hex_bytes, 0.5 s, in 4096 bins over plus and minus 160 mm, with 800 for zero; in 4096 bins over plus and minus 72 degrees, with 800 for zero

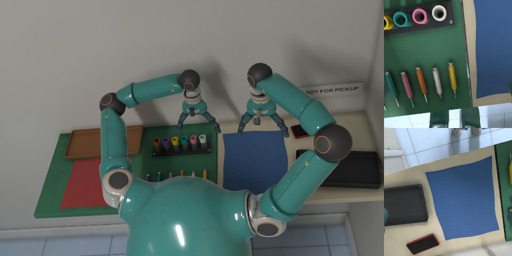R 75 1094 1056, 0 100 0, -97 0 24, 126, tips 0 -75 146, 12 74 147, -12 74 147. L -149 1224 1232, 0 100 0, 97 0 -24, 126, tips 0 75 145, 12 -74 147, -12 -74 147. Base. Camera 1428, -10 70 71, 99 14 0

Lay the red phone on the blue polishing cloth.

88E619A347DC8087603178008C37F980072C7F980072C7F97B18338408157F97AE3378007358068008E98078008E9807800805800
